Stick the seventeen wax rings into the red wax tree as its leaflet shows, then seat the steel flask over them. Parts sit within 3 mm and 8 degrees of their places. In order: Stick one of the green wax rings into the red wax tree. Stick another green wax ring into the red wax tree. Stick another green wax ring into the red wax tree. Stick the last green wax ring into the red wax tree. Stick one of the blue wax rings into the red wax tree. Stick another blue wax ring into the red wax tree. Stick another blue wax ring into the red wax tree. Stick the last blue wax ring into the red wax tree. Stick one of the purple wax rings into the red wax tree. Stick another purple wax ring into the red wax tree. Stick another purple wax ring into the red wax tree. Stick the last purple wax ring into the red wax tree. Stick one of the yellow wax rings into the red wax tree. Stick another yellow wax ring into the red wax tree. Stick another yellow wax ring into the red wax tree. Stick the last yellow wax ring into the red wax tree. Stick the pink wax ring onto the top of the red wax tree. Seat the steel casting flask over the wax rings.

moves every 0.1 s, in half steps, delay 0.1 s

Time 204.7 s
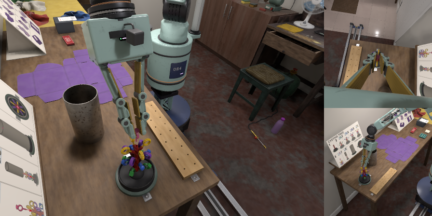C543 R496592325521591464413500450014e505454453

hold
hold
hold
R500504500
R500508500
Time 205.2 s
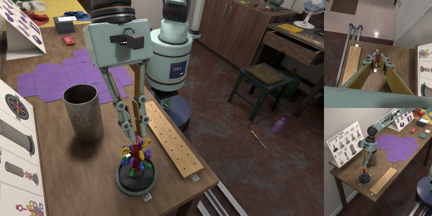C543 R496593326521591463413500451014e505454454

R500512500
R501514502
R500516500
R500516500
R498512501
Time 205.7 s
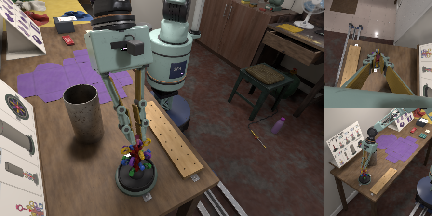C543 R496597326521591463413500451014e505455452

hold
hold
hold
R500504500503500501512
hold
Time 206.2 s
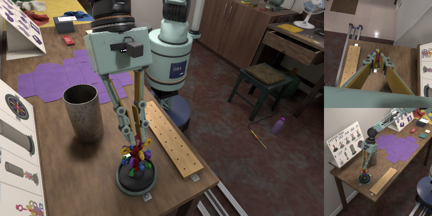C543 R496597326521591463413500451015e505455452

hold
hold
R500492500
R500480500
R499464503
